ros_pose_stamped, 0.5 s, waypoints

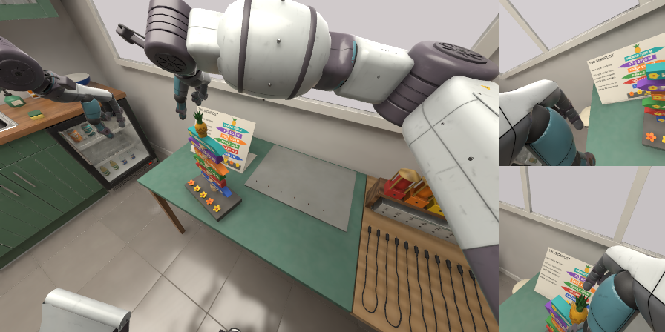R 583 307 506, 7 37 -92, 99 -12 3, 42, tips 21 17 153, 20 104 155, 9 55 93. L 511 569 438, 0 0 -100, -98 -18 0, 26, tips 22 -26 153, 22 -90 155, 9 -55 93. Base. Head 12 46. Camera 135 18 750, 68 15 -72, 22 -98 0
right_pose: {position: {x: 0.5828, y: 0.3071, z: 0.5057}, orientation: {x: -0.733, y: -0.652, z: -0.154, w: 0.118}}
right_gripper: {position: 0.0421}
right_thumb: {thumb_x: 0.0212, thumb_y: 0.0169, thumb_z: 0.1531}
right_index: {index_x: 0.0201, index_y: 0.1041, index_z: 0.1546}
right_middle: {middle_x: 0.0086, middle_y: 0.0546, middle_z: 0.0929}
left_pose: {position: {x: 0.5115, y: 0.5688, z: 0.4377}, orientation: {x: 0.768, y: -0.641, z: 0.000, w: 0.002}}
left_gripper: {position: 0.0259}
left_thumb: {thumb_x: 0.0215, thumb_y: -0.0262, thumb_z: 0.1529}
left_index: {index_x: 0.0222, index_y: -0.0904, index_z: 0.1549}
left_middle: {middle_x: 0.0086, middle_y: -0.0545, middle_z: 0.0926}
base: {forward: 0.0000, left: 0.0000, turn_left: 0.000}
head: {pan: 0.218, tilt: 0.795}

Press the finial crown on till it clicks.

right_pose: {position: {x: 0.5357, y: 0.2519, z: 0.5337}, orientation: {x: -0.659, y: -0.727, z: -0.138, w: 0.133}}
right_gripper: {position: 0.0408}
right_thumb: {thumb_x: 0.0214, thumb_y: 0.0173, thumb_z: 0.1531}
right_index: {index_x: 0.0212, index_y: 0.1002, index_z: 0.1547}
right_middle: {middle_x: 0.0086, middle_y: 0.0546, middle_z: 0.0931}
left_pose: {position: {x: 0.5102, y: 0.5683, z: 0.4381}, orientation: {x: 0.768, y: -0.641, z: 0.000, w: 0.002}}
left_gripper: {position: 0.0257}
left_thumb: {thumb_x: 0.0220, thumb_y: -0.0261, thumb_z: 0.1530}
left_index: {index_x: 0.0223, index_y: -0.0905, index_z: 0.1545}
left_middle: {middle_x: 0.0086, middle_y: -0.0547, middle_z: 0.0927}
base: {forward: -0.0001, left: 0.0000, turn_left: 0.000}
head: {pan: 0.217, tilt: 0.795}
